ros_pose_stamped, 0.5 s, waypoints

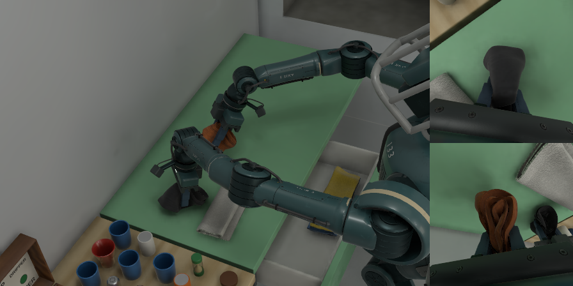R 654 -9 875, 32 38 -87, -77 63 -1, 24. L 645 174 808, 10 14 -98, 77 -63 -1, 27. Base. Camera -207 1096 2174, 45 -58 -68, -83 -55 -8
right_pose: {position: {x: 0.6540, y: -0.0092, z: 0.8752}, orientation: {x: -0.414, y: 0.874, z: 0.106, w: 0.232}}
right_gripper: {position: 0.0241}
left_pose: {position: {x: 0.6447, y: 0.1736, z: 0.8077}, orientation: {x: -0.900, y: -0.426, z: -0.078, w: 0.041}}
left_gripper: {position: 0.0265}
base: {forward: 0.0000, left: 0.0000, turn_left: 0.000}

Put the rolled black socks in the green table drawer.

right_pose: {position: {x: 0.6539, y: -0.0092, z: 0.8754}, orientation: {x: -0.414, y: 0.874, z: 0.106, w: 0.232}}
right_gripper: {position: 0.0221}
left_pose: {position: {x: 0.6311, y: 0.1729, z: 0.8485}, orientation: {x: -0.900, y: -0.427, z: -0.077, w: 0.041}}
left_gripper: {position: 0.0254}
base: {forward: 0.0001, left: -0.0001, turn_left: 0.000}
